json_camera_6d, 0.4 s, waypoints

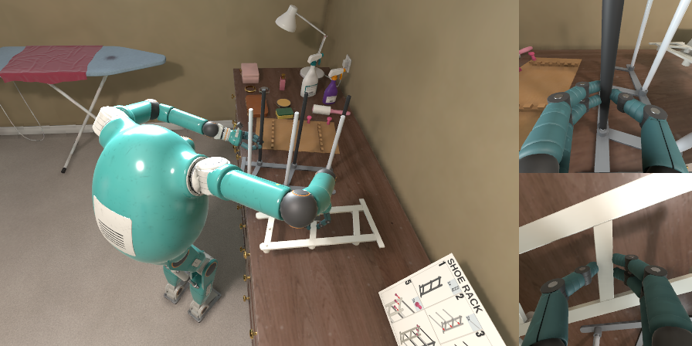R 207 200 1201, -5 76 65, -99 -15 9, 16, tips 0 -17 144, 12 16 146, -12 16 146. L 0 -132 1468, 95 28 16, -9 71 -69, 8, tips 0 13 144, 12 -12 146, -12 -12 146. Base. Camera 1105, 4 -69 -72
{"right": {"position": [0.207, 0.200, 1.201], "rotation": [-0.163, 0.631, -0.759, -0.985, -0.146, 0.091], "gripper": 0.016, "thumb": [0.000, -0.017, 0.144], "index": [0.012, 0.016, 0.146], "middle": [-0.012, 0.016, 0.146]}, "left": {"position": [0.000, -0.132, 1.468], "rotation": [0.312, -0.640, -0.702, -0.093, 0.715, -0.693], "gripper": 0.008, "thumb": [0.000, 0.013, 0.144], "index": [0.012, -0.012, 0.146], "middle": [-0.012, -0.012, 0.146]}, "base": [0.000, 0.000, 0.000]}

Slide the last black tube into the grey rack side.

{"right": {"position": [0.207, 0.199, 1.201], "rotation": [-0.163, 0.631, -0.759, -0.985, -0.145, 0.092], "gripper": 0.001, "thumb": [0.000, 0.020, 0.121], "index": [0.012, -0.016, 0.129], "middle": [-0.012, -0.016, 0.128]}, "left": {"position": [0.031, -0.088, 1.427], "rotation": [0.310, -0.661, -0.683, 0.008, 0.720, -0.694], "gripper": 0.000, "thumb": [0.000, -0.022, 0.120], "index": [0.012, 0.018, 0.129], "middle": [-0.012, 0.019, 0.129]}, "base": [0.000, 0.000, 0.000]}
